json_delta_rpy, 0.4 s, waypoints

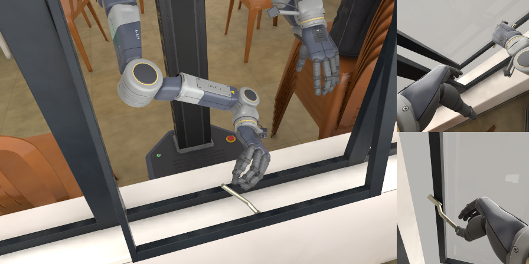R 552 -7 744, 56 -68 -47, 83 44 35, 21, tips 15 27 124, 21 61 126, 4 64 125, -12 64 122, -28 60 109. L 359 256 863, 0 0 -100, -100 0 0, 96, tips 15 12 123, 21 -106 124, 4 -106 125, -13 -107 122, -28 -104 102. Camera 1018 -199 1382, -72 14 -68, 25 97 -6

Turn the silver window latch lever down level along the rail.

{"right": {"position": {"x": 0.5, "y": 0.2, "z": -1.5}, "rotation": {"roll": 0.1, "pitch": 0.0, "yaw": 0.0}, "grip": 0.06, "thumb": {"thumb_x": 0.1, "thumb_y": 7.3, "thumb_z": 0.0}, "index": {"index_x": 0.0, "index_y": -9.7, "index_z": 0.1}, "middle": {"middle_x": 0.0, "middle_y": -8.2, "middle_z": 0.1}, "ring": {"ring_x": 0.0, "ring_y": -8.2, "ring_z": 0.0}, "little": {"little_x": -0.1, "little_y": -6.6, "little_z": 0.0}}, "left": {"position": {"x": 0.0, "y": 0.1, "z": 0.0}, "rotation": {"roll": 0.1, "pitch": -0.1, "yaw": 0.0}}}
